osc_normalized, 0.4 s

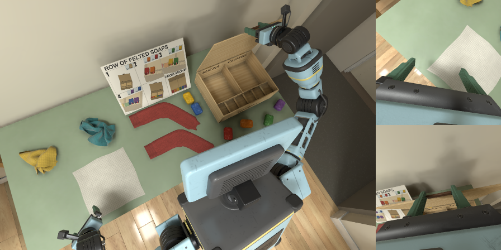R 660 -435 1242, 84 -2 -53, -2 -100 0, 60. L 306 545 937, 44 25 -86, 50 -86 0, 110. Base. Camera 268 181 1868, 21 -23 -95, -49 -87 10

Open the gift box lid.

[0.371, -0.014, 0.038, -0.006, -0.134, 0.003, -0.04, 0.000, 0.000, 0.000, 0.000, 0.000, 0.000, -1.00, 0.000, 0.000, 0.000]
